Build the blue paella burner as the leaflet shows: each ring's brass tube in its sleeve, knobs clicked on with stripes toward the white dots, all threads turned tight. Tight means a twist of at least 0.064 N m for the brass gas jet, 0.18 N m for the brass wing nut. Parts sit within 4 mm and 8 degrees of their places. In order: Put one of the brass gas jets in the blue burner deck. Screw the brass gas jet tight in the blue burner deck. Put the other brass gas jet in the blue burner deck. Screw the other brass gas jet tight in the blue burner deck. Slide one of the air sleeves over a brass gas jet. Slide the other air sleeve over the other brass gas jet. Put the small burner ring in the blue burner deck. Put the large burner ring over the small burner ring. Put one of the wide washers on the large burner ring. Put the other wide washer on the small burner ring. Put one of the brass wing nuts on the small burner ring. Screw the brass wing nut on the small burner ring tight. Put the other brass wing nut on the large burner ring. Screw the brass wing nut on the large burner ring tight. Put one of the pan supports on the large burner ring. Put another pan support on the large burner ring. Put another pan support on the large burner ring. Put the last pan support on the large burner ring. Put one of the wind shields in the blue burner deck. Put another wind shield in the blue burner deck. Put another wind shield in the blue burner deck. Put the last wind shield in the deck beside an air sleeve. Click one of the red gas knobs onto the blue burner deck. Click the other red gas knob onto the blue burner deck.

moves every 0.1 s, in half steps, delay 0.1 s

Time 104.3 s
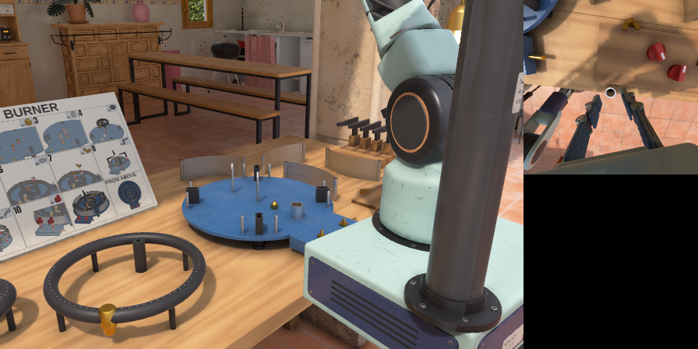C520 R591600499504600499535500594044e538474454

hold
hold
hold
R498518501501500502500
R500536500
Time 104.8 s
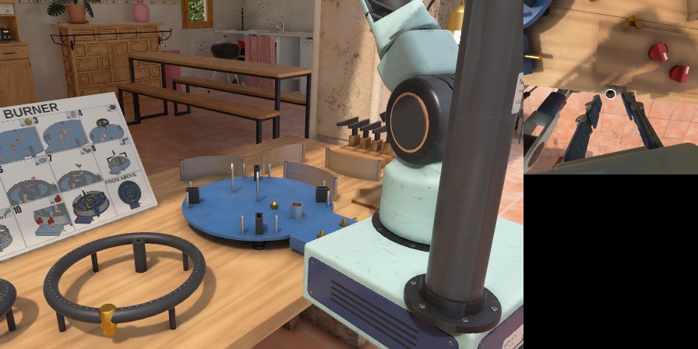C520 R591601499504600500535499594044e539475454

R502538499501500504500
R499530498501500504460
R499516498501500502460
R498506501502500499460
hold
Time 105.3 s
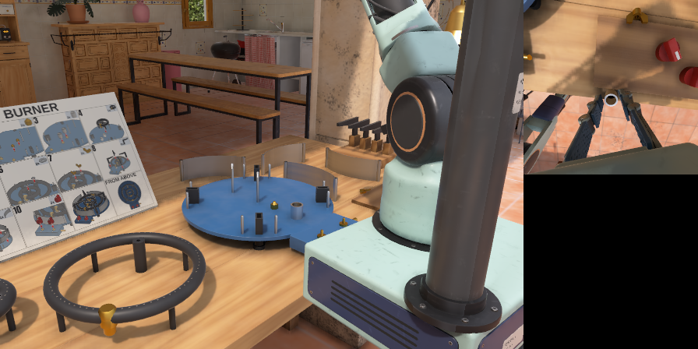C520 R591609499501600500535499594030e542478457

R500500500500500500500
hold
hold
hold
R500476500
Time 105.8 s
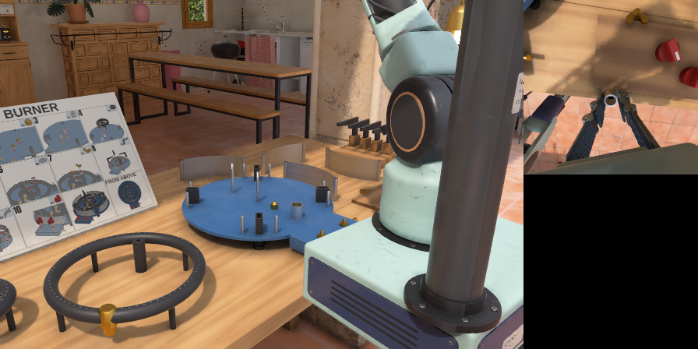C520 R591609499502600501535499594025e541478457

R498450499e483478478
R483418499500502500500
R465404496500504500500
R433418492498506501500
R402450487498506501500
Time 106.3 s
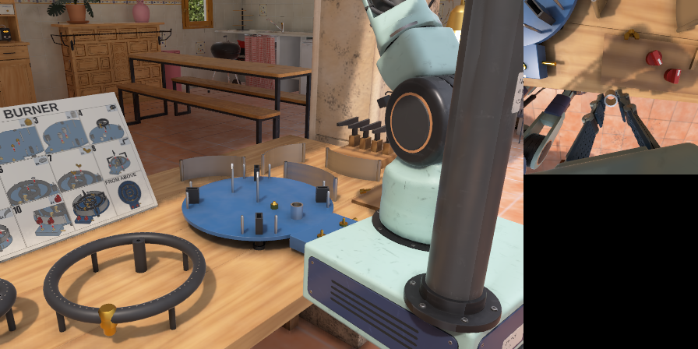C520 R583589498501600502538498593025e534467445

R377478486498504501500
R368494484498504501500
R366500483498506501500
R366502483499506502500
R368502482501506502500
